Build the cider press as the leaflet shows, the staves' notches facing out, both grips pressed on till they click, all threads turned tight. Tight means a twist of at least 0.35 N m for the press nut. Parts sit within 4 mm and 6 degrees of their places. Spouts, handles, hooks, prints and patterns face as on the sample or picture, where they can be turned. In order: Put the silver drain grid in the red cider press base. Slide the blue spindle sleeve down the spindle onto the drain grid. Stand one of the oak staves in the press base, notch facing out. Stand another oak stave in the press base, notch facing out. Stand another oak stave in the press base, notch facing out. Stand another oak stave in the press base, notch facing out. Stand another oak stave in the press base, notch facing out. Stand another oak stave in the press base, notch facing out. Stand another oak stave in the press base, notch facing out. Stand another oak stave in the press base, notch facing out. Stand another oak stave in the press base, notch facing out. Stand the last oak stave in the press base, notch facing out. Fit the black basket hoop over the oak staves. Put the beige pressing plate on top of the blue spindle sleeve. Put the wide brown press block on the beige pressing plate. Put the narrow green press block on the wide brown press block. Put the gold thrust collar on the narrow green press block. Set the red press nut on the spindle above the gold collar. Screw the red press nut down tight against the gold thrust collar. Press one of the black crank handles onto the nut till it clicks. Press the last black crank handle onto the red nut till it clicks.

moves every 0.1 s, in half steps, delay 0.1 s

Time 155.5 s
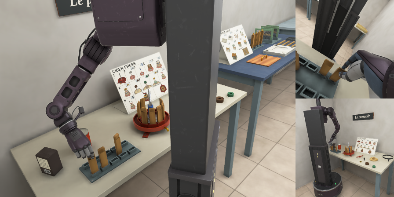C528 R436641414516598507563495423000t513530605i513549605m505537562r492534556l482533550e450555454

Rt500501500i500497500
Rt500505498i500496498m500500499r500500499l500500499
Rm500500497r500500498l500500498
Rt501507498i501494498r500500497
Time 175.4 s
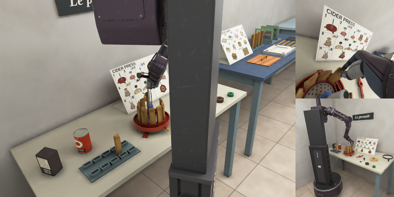C528 R492629511482598503495496600000t513531605i513546606m505537557r492534551l482534546e536531494

R496506502
R498508500
R498508498e494508501
R498510498t502507497i501498498
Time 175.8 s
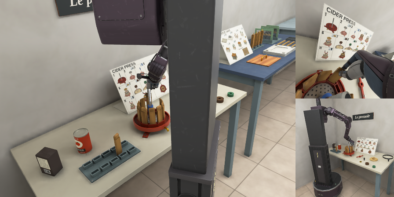C528 R492631511482598503495496600000t513531605i513546606m505537557r492534551l482534546e536532493

hold
hold
R500500498
hold
hold
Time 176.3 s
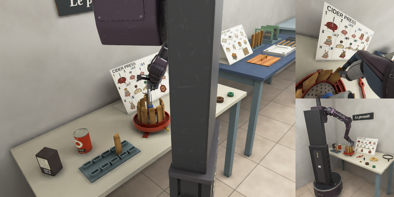C528 R492632511482598503495496600000t513531605i514545606m505537557r492534551l482534546e535533493

R499508496
R499516494
R499518494
R499514496t501505499
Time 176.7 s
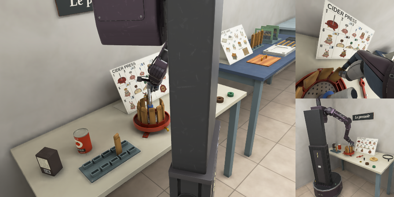C528 R492634511482598503495496600000t514531605i514545606m505537557r492534551l482534546e535534492

R498508496t500502500i500499500
Rt500499500i500501500
Rt500497500i499504501
Rt500495499i499506500
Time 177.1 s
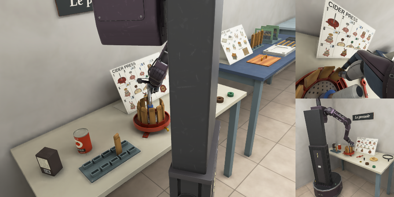C528 R492636510482598503495496600000t513529605i514545606m505537557r492534551l482534546e535536491

Rt500491499i499513499m500500502r500500502l500500501
Rt500495500i499509499m500499504r500499502l500499502
Rt499499500i499505498r500500503l500499503
Rr500500502
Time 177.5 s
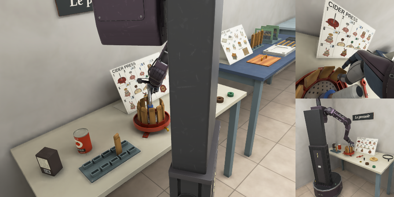C528 R492636510482598503495496600011t513522604i513555606m505537560r492534553l482534547e535536491

Ri500499500m500500502r500500502l501499502
Rl500500501
hold
hold
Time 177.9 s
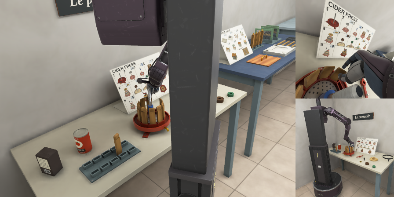C528 R492636510482598503495496600009t512524604i513555606m506536562r492534555l482533550e535536491

hold
R500492498
R500480498502500500500
R502458498506500501500
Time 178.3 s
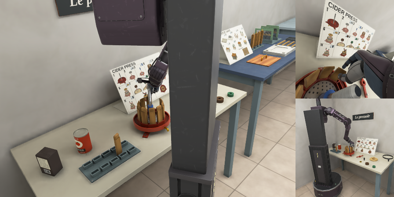C528 R492635510482598503495496600009t512524604i513554606m506536562r492534555l482533550e535536491

R501438496511500507500
R505414493519498510500
R505402489524496513500
R494406481524492511500e514454512
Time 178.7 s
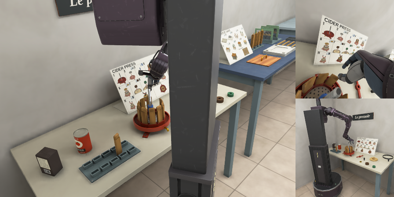C528 R493621510478597512494486599009t512524604i513554606m506536562r492534555l482533550e537528494

R476428471521488507500e525482491
R454460455516482498500e534522465
R434490442513478490500e533560443
R417512430508474485500e523590427
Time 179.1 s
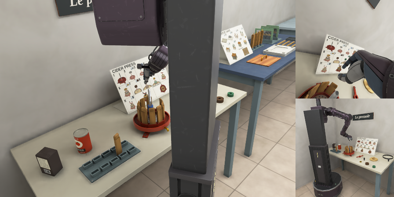C528 R487609503474594521485474595009t512524604i513554606m505536562r492534555l482533550e542523494

R408522425506472481500e508602418
R406526423507470479500e491604412
R406526423507470479500e476602408
R415528422507472479500e470592407
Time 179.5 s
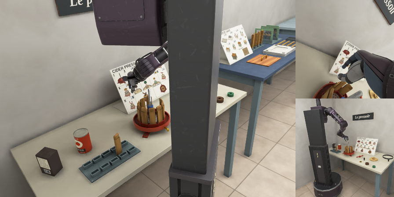C528 R470613489482596523464472589009t512524604i513554606m505536562r492534555l482533550e544543478

R427528419505472479500e466578410
R447530416505472477500e468558421
R463532416505474473500e472546423
R479532416504476471500e478536420
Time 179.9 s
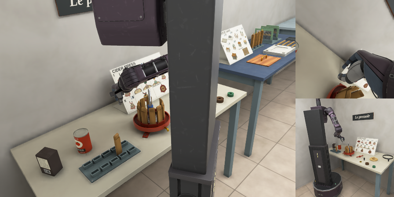C528 R458619473493597524445476580009t512524604i513554606m506536562r492534555l482533550e538559460

R487532413504476469500e483530411
R493532412506476469500e482524409
R495534412508474469500e478520422
R493532416509476473500
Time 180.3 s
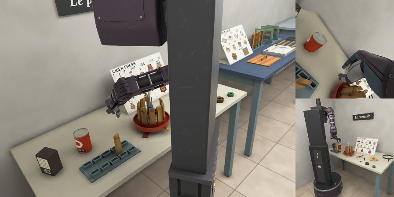C528 R456625455509595529428486568009t512524604i513554606m505536562r492534555l482533550e533566442

R493532426509478477500e473512449
R495528442508482481500e477508459
R495524460504488487500
R497516478501494494500
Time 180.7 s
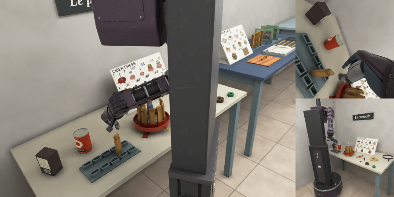C528 R456631442519591537418495557009t512524604i513554606m506536562r492534555l482533550e528568431

R499510490
hold
R498502500
hold
R498500500
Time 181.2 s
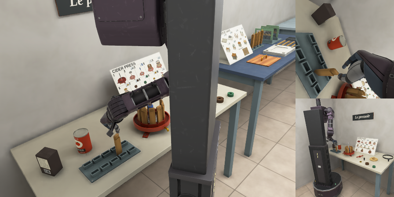C528 R456633440520591537417496555009t512524604i513554606m505536562r492534555l482533550e527569430

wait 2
R500508500
R500518502
R499528504
R498532502t500505500i500494500
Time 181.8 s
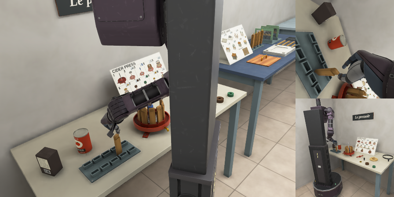C528 R456635441520591537417496555009t512524604i513554606m505536562r492534555l482533550e527569430

R498530500
R498524498i500494500
Rt500504500i501494500
Rt500504500i501494500
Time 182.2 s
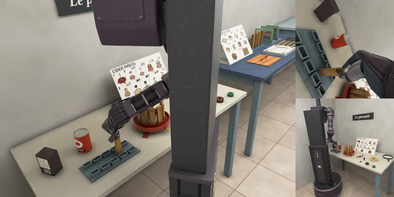C528 R456641441520591537417496555002t513529604i513549606m505536562r492534555l482533550e524570430

Rt500504500i501494499
Rt500502500i500496499
Rt501505498i501494498m500500498r500500499l501500499
Rm500500497r500500498l501500498
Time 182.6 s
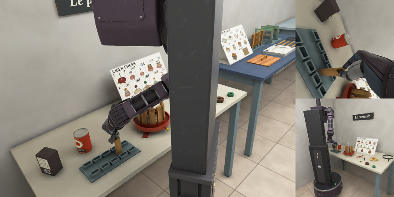C528 R456641441520591537417496555000t512530605i514545606m505536562r492534555l482533550e524570430

Rt501507498i501493498
R500498500m500500497r500500498l500500498
R500490500
R506476503502498498500
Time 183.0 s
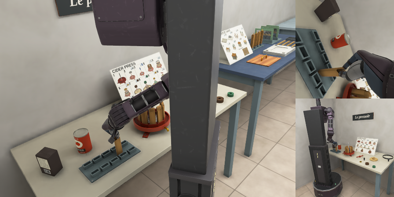C528 R456641441520591537417496555000t513531605i514545606m506536559r492534553l482533548e524570430

R519458508502494498500r500501499l500501499
R538444513500488500500
R555432521500480500500
R570424529500476500500e593444569
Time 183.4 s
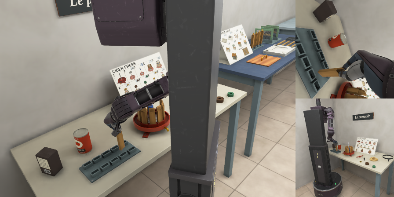C528 R460633443519591538415496552000t513530605i514544606m506536558r492534552l482534546e531567433

R579422532500472500500e595430583
R581422532500472500500e590414589
R581420534502472500500e580400593
R579424538502470500500e565388601
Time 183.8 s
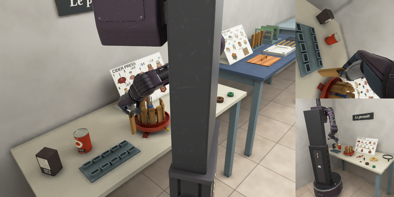C528 R475618450511591540407496535000t513530605i514544606m506536558r492534552l482534546e550553448

R575434547502470500500e545378615
R566446562500468500500e503370649
R558460579500464500500e450366678
R548474591500462498500e396374683
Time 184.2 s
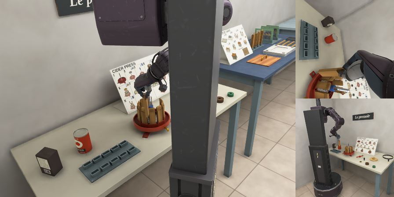C528 R490604459502591542401496515000t513530605i514544606m506536558r492534552l482534546e558529472

R540482596502462498500e355392660
R537484600502462500500e344408623
R540484606502462500500e358422585
R542484610502460500500e389436550
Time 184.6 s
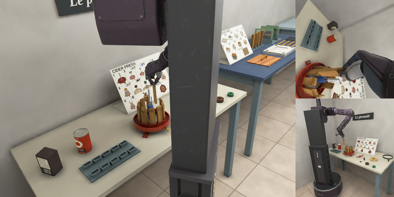C528 R499600478491591541401495488000t513530605i514544606m506536558r492534552l482534546e533507504

R542484612502460500500
R542488608502460500500
R535496598502460500500
R524512580502462500500
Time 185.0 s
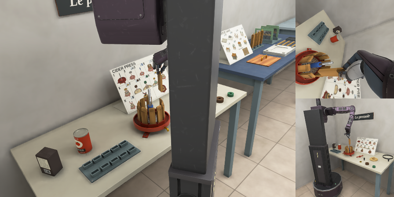C528 R506597500479591537408495460000t513530605i514544606m506536558r492534552l482534546e515497511

R506538550500462500500
R491564521500460498500
R478586499502460498500e592568462
R470594488504462499500e566590461
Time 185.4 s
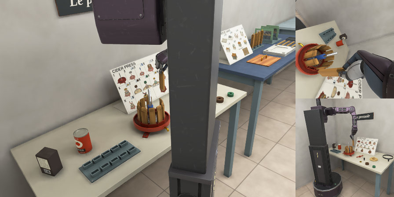C528 R508604512470591529423494436000t513530605i514544606m506536558r492534552l482534546e522501509

R465594480502464500500e532602466
R463588478500466500500e504600471
R465574482500474500500e489586477
R481542492500484500500e484552488
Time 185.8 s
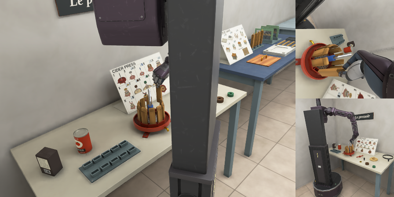C528 R503622509464590522440496420000t513530605i514544606m506536558r492534552l482534546e531518502

R491522495e489526493
R498512496e494516497
R498504498e494508499
R498502500e492506501
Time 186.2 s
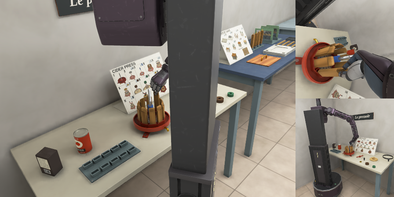C528 R501629508462591520445496416000t513530605i514544606m506536558r492534552l482534546e529526500

hold
R498500498
hold
hold
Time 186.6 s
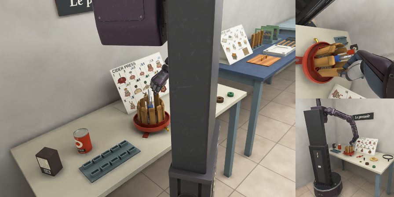C528 R501629508462590520445496416000t513530605i514544606m506536558r492534552l482534546e528526500

hold
hold
hold
R497502494
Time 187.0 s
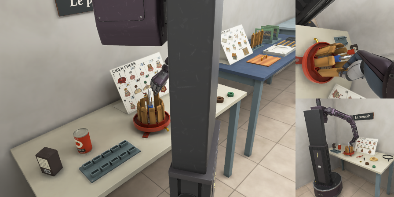C528 R501629508462590520445496416000t513530605i514544606m506536558r492534552l482534546e528526500

R497504488e494504501
R497506490e490506501
R497506494e490508501
R498508498
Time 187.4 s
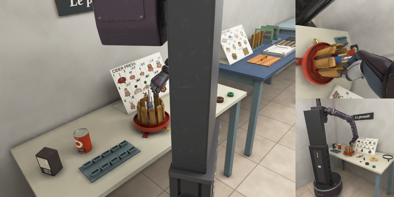C528 R501630507462590520445496416000t513530605i514544606m506536558r492534552l482534546e527527501

R498510498
hold
hold
hold
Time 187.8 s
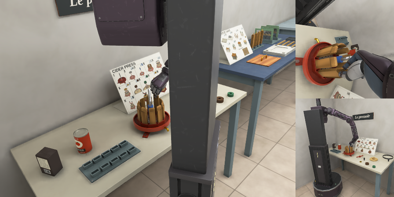C528 R501632507462590520445496416000t513530605i514544606m506536558r492534552l482534546e526529500

R498508500
R498516502
R498516500e487522494
R498512500t501505499i501496499e485518496
R498508500t500502500i500499500
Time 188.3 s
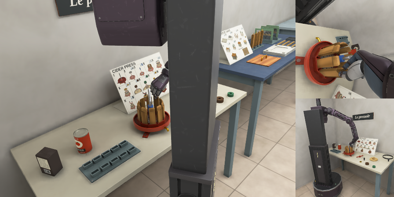C528 R501634507462591520445495416000t513530605i514544606m506536558r492534552l482534546e525532499

Rt500499500i500501500
Rt500497499i499503500
Rt500495499i499505500
Rt500492499i498515500m500500502r500500502l500500501
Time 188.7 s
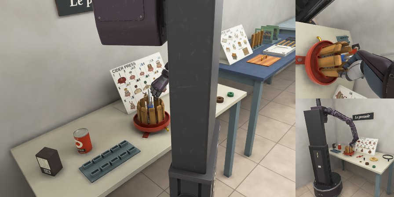C528 R500635507462590520445495416000t512528605i514544606m506536558r492534552l482534546e524533499

Ri498513499m500500503
Rt500499500i499507498m500500503
Ri500501499r500500502l500500501
Rt500503500m500500502l500500501
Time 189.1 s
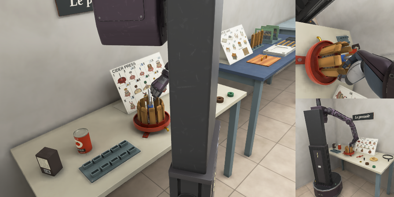C528 R501635507462590520445496416012t512521604i512556605m506536561r492534553l482534547e524533499

Ri500499500r500499502l500499503
Ri500499500
hold
hold
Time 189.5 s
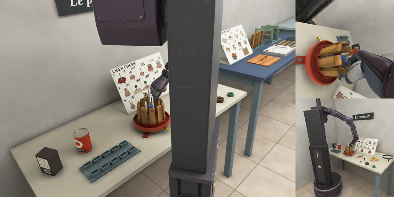C528 R501635507462590520445496416009t512524604i513555605m506536562r492534555l482533550e524533499

hold
R498492498
R498482498
R497464504e497460521
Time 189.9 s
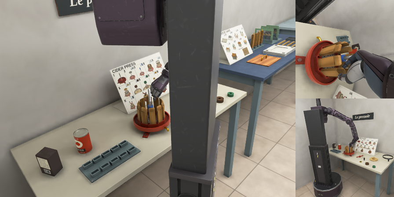C528 R500635507462590520445496416009t512524604i513554605m506536562r492533556l482533550e524533499

R493448509500502500500e495442527
R486428516502506500500e498424533
R478420515500510500500
R459426509502514498500
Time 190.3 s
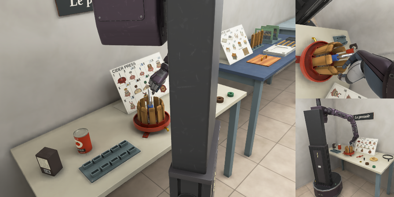C528 R499625509463590521444496417009t512524604i513554605m506536562r492533556l482533550e523522504

R439440498502516498500
R417456482504520498500
R403472468504522498500
R394480459506524497500
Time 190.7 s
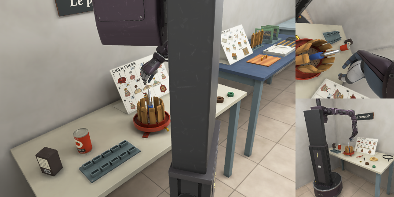C528 R489613510467591527435499424009t512524604i513554605m506536562r492533556l482533550e524508508

R398482459506524497500
R415484462503520496500
R432488470501516496500
R440490475502514498500
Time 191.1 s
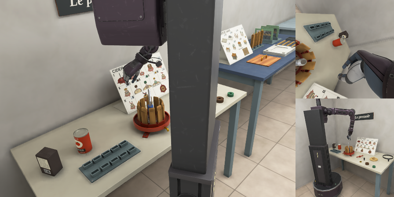C528 R469610502474590535424503436009t512524604i513554605m506536562r492533556l482533550e522507508

R440490475502514498500
R438488474502514498500
R436488474502514498500
R439486478501512496500
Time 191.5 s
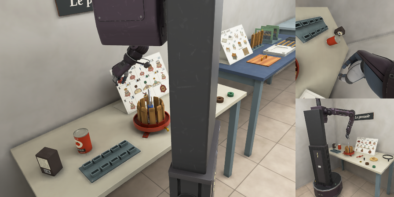C528 R458607498479590538418505444009t512524604i513554605m506536562r492533556l482533550e520511508

R446480485499506490500
R459474493496500486500
R478468503492494485500
R498468514488488485500
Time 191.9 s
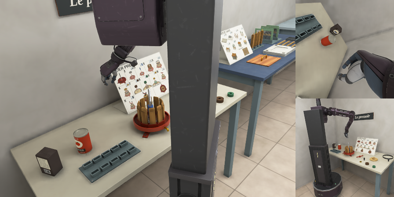C528 R447604495486591538415509447009t512524604i513554605m506536562r492533556l482533550e514513509

R507468521488486485500
R509468523488486487500
R511470521490486487500
R510470519490484487500
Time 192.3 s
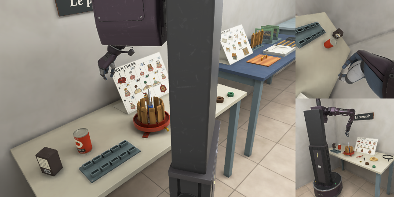C528 R448598498493595530421513440009t512524604i513554605m506536562r492533556l482533550e514506510

R510468517488482483500
R510468517488482485500
R507474511493486489500
R505484505495492493500
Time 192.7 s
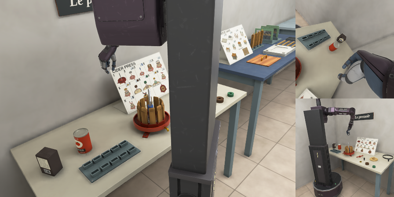C528 R450592503499597523430516430009t512524604i513554605m506536562r492533556l482533550e516503510

hold
hold
hold
B500499500
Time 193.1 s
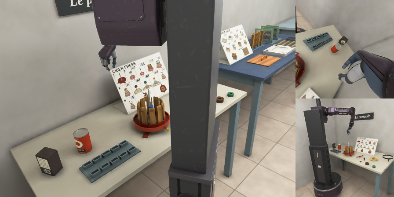C528 R451590504502598520433516427009t512524604i513554605m506536562r492533556l482533550e516503510

B498496500
B494490500
B491483500
B488477500
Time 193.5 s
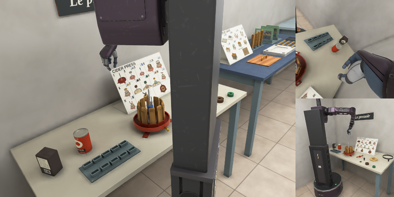C528 R453590505502598521433517427009t512524604i513554605m506536562r492533556l482533550e518503512

B485471500
B482466500
R500498498 B479461500
B477457500
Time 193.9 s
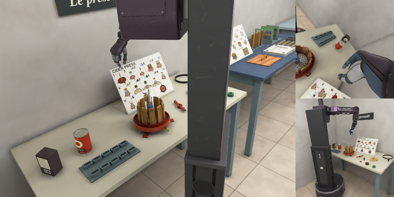C528 R465590516502598520433517427009t512524604i513554605m506536562r492533556l482533550e528503521

B475453500
B474449500
B472446500
B471444500
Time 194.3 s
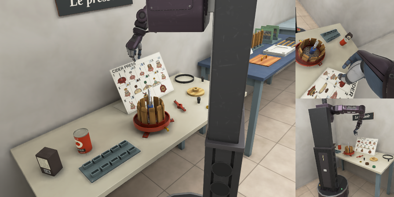C528 R482590532502598520433516427009t512524604i513554605m506536562r492533556l482533550e545503537

B470443500
B470443500
B470444500
B471444500
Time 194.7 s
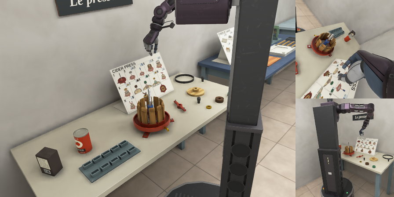C528 R504590551502598520433516427009t512524604i513554605m506536562r492533556l482533550e566503556

B471445500
B473448500
B474451500
B477455499
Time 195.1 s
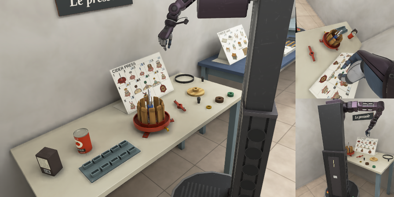C528 R524590569502598520433516427009t512524604i513554605m506536562r492533556l482533550e586503574

B479460499
B481464500
B483469501
B487475500
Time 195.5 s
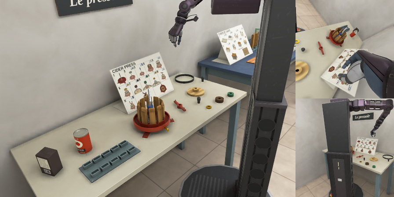C528 R538590582502598520433516427009t512524604i513554605m506536562r492533556l482533550e602503588

B490481500
B493487500
B496493500
hold
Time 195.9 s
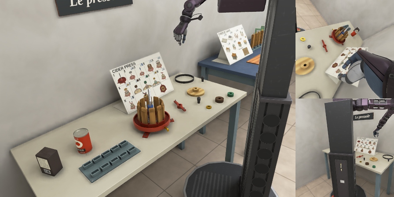C528 R545590588502598520433516427009t512524604i513554605m506536562r492533556l482533550e609503594

hold
hold
hold
hold
